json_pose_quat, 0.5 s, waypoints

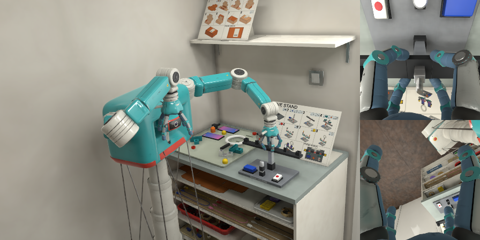R 285 -209 453, 0 0 -100, 0 100 0, 126, tips 0 -73 123, 72 0 123, 0 72 123, -72 0 123. L 462 380 142, 0 1 -100, -85 -53 0, 46, tips 0 29 122, 30 0 122, 0 -31 122, -31 0 122. Base. Camera 1040 -1264 961, -53 78 -34, 84 53 -11
{"right": {"position": [0.285, -0.209, 0.453], "rotation": [0.001, 0.000, -1.000, 0.000], "gripper": 0.126, "thumb": [0.000, -0.073, 0.123], "index": [0.072, 0.000, 0.123], "middle": [0.000, 0.072, 0.123], "ring": [-0.072, 0.000, 0.123]}, "left": {"position": [0.462, 0.380, 0.142], "rotation": [0.003, -0.874, 0.486, 0.001], "gripper": 0.046, "thumb": [0.000, 0.029, 0.122], "index": [0.030, 0.000, 0.122], "middle": [0.000, -0.031, 0.122], "ring": [-0.031, 0.000, 0.122]}, "base": [0.000, 0.000, 0.000]}

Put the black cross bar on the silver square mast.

{"right": {"position": [0.285, -0.209, 0.454]}, "left": {"position": [0.462, 0.380, 0.141], "rotation": [-0.004, -0.873, 0.488, -0.001], "gripper": 0.052, "thumb": [0.000, 0.032, 0.122], "index": [0.033, 0.000, 0.122], "middle": [0.000, -0.034, 0.123], "ring": [-0.034, 0.000, 0.122]}}
